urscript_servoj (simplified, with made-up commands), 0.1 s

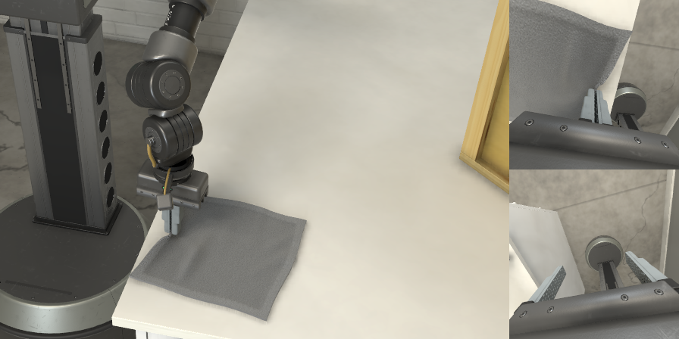R joints 149 -12 -132 93 -26 54 -154, 454 46 1192, 0 0 -100, 0 -100 0, 110. L joints -61 139 26 81 -48 29 122, 560 496 958, -1 -2 -100, -10 -99 2, 3. Torso joints 754. Camera 1581 807 1986, -75 -13 -64, -20 98 4
right: servoj([2.6047, -0.2160, -2.2994, 1.6246, -0.4596, 0.9489, -2.6927])
right: rq_move(0)
left: servoj([-1.0676, 2.4217, 0.4483, 1.4051, -0.8408, 0.5062, 2.1263])
left: rq_move(249)
set_torso([0.754])

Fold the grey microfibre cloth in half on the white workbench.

right: servoj([2.6033, -0.2173, -2.3005, 1.6228, -0.4597, 0.9490, -2.6931])
left: servoj([-1.0835, 2.3760, 0.4394, 1.2627, -0.8101, 0.7166, 2.0209])
left: rq_move(254)
